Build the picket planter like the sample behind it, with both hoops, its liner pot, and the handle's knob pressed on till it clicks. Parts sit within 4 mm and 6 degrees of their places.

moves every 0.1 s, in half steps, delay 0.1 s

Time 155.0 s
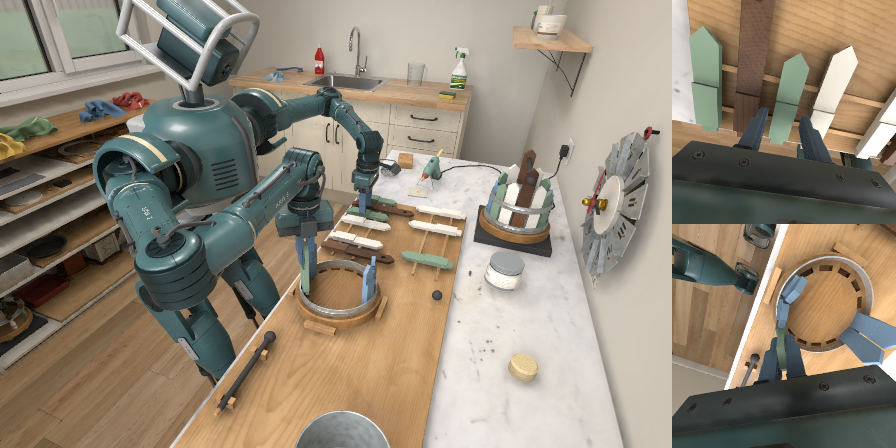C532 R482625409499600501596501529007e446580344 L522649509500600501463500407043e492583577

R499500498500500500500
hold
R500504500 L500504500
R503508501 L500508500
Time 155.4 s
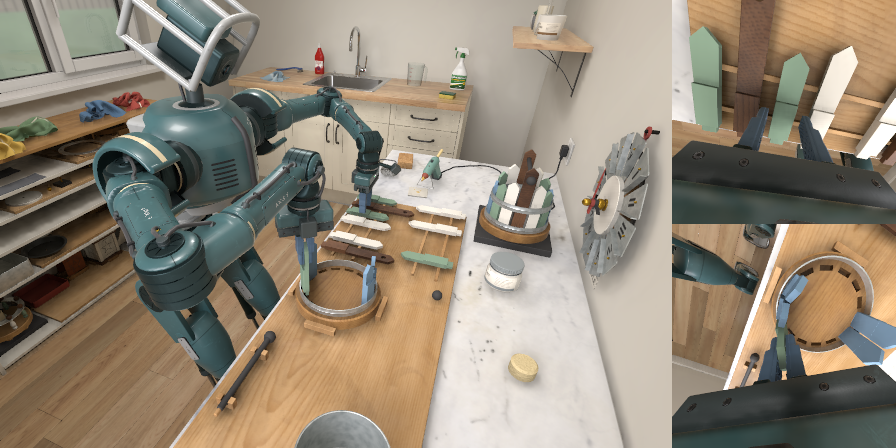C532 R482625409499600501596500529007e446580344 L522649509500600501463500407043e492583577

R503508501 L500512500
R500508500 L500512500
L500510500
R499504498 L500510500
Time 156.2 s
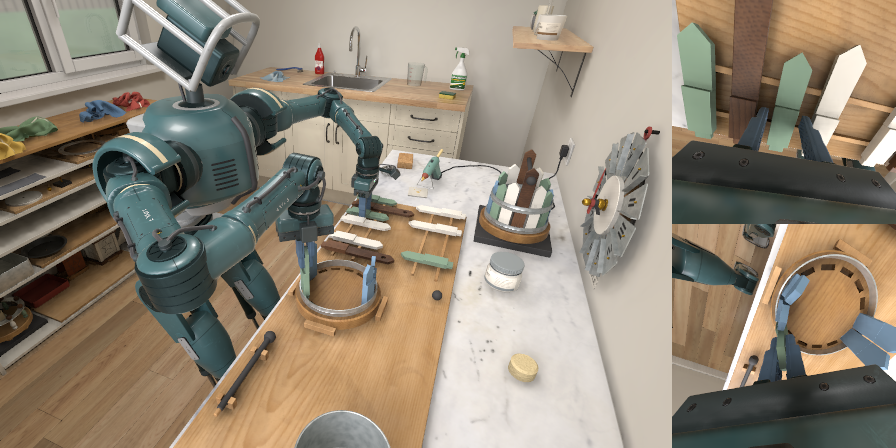C532 R482628409499600500596501530007e446581344 L522654509500600501463500407043e492584576

R500508500 L500506500
R500510500
R500512500
R501510502
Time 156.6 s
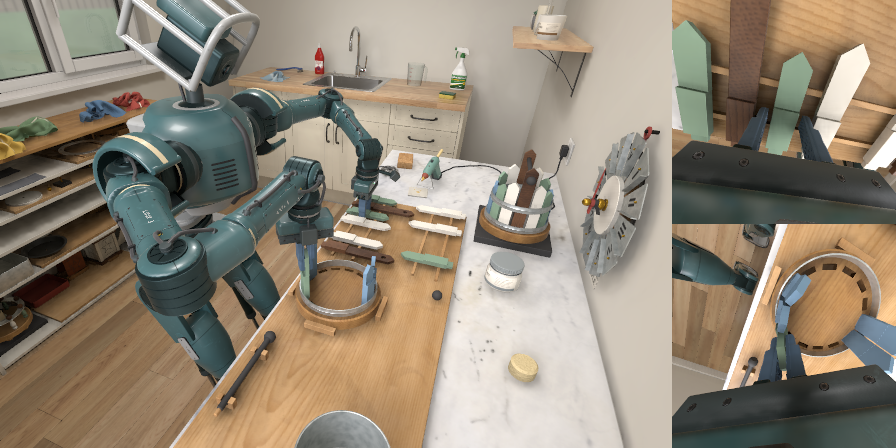C532 R482630409499600501596500529007e445582343 L522655509500600501463500407043e492584576

R501506502
hold
hold
R500500500500500500510 L500500500500500500478
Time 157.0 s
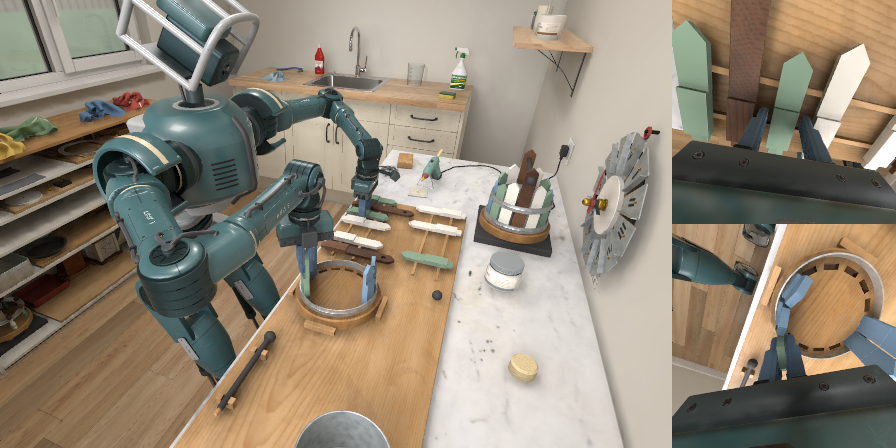C532 R482631409499600500596501530007e446583344 L522655509500600501463500407043e492584576

R500500500500500500508
hold
hold
hold
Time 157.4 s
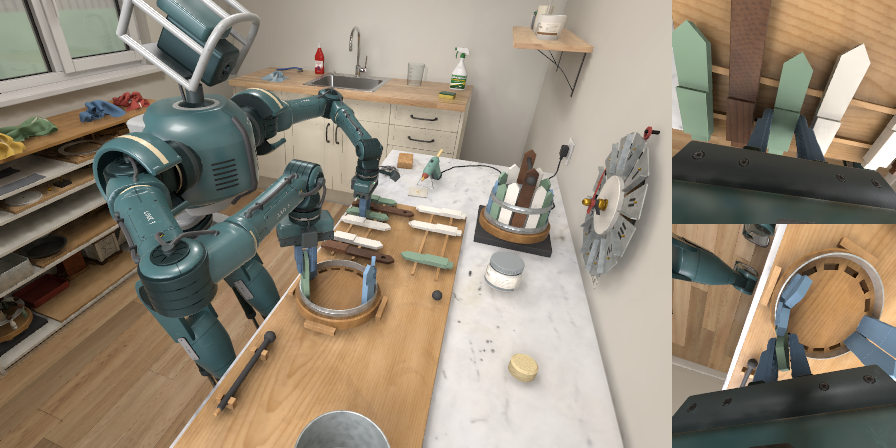C532 R482631409499600500596501530015e446583344 L522655509500600501463500407030e492584576

hold
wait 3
R500474500500500500509 L500474500
R503444501502498499500 L500442500498502501500
R514412508507492495500e503454503 L500408496497504499500e493490505
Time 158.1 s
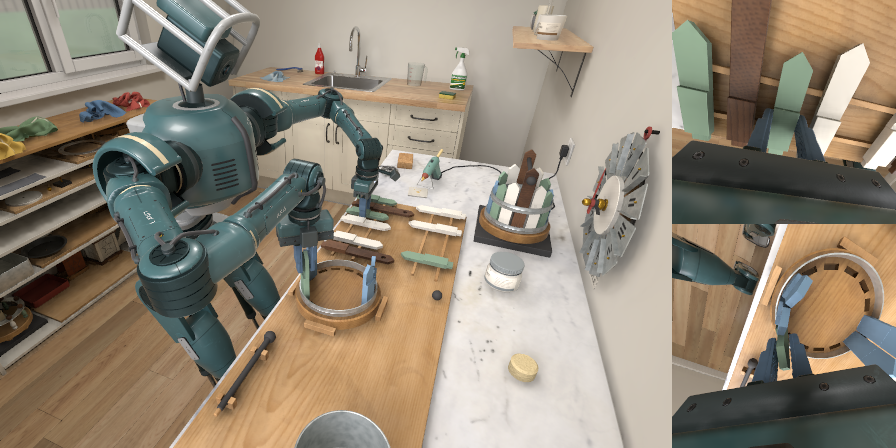C532 R483628409499600500596501530024e446580344 L522651509500600500463500407030e491583577

R530398516512480491500 L502392484495510498500
R561404534526460484500e506474504 L506412448480532493500e509478495
R587424552538444477500e520502514 L511444408464558486500
R600444560541436467500 L513468385458572480500
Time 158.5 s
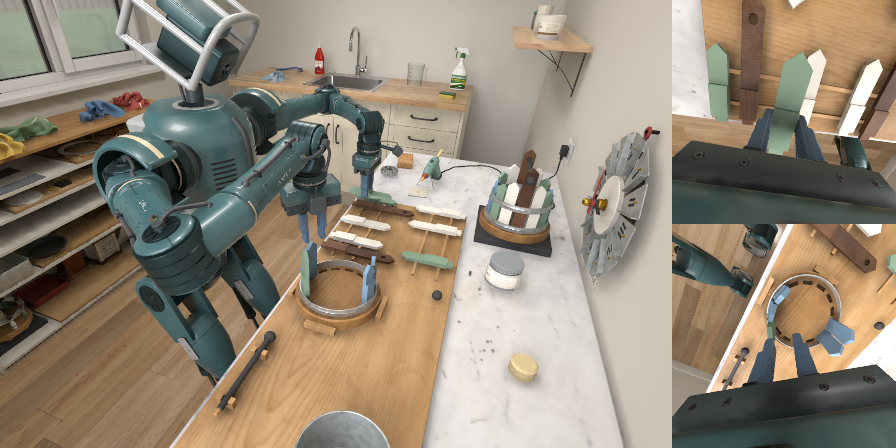C532 R492608414507599515587487548024e449574346 L523632502503599490448493415030e493579576

R600462560541436461500 L512478382456574481500
R595482557536440456500 L510480382454574481500
R589498553534448455500 L508480381452574480500
R572506541527460464500 L506478382452576480500
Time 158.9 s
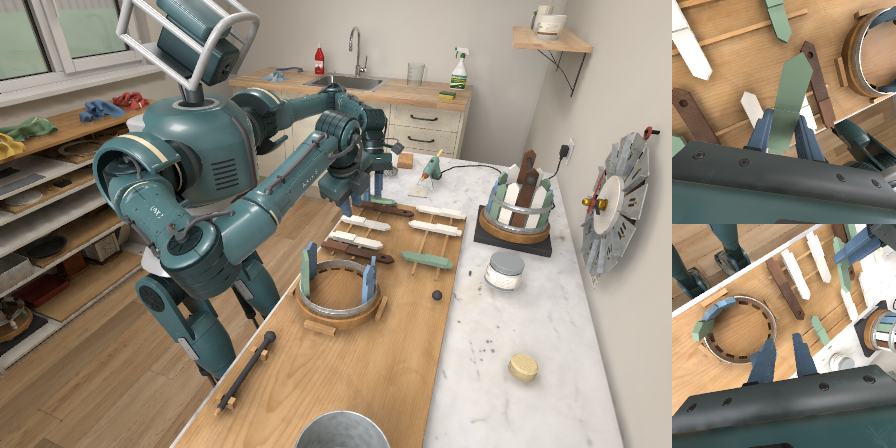C532 R512601427519586547550450571024e454584350 L525627477501590457411482458030e499580570

R549508528518474474500 L505478386453574479500
R525506514509486486500 L504480395457568482500
L502482407459562484500
L501484425467550487500
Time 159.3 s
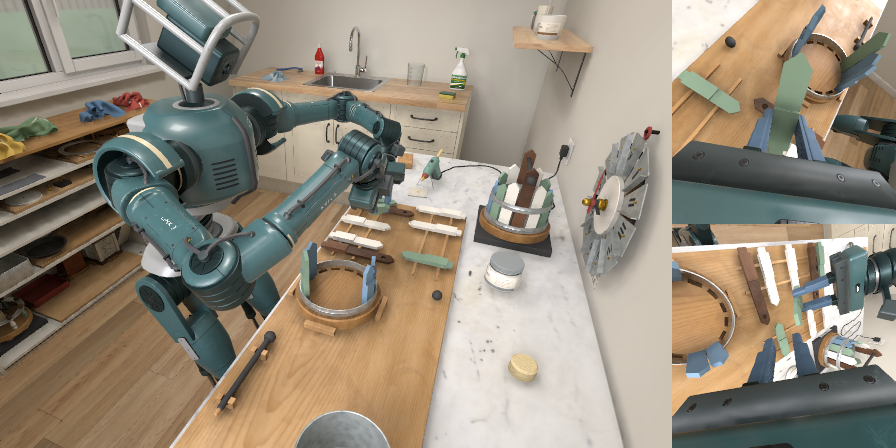C532 R521602432522576560528435571024e456589352 L526622454483573434402489514030e509586559

L500488444476538488500
L499494470486522492500
L500498489
hold
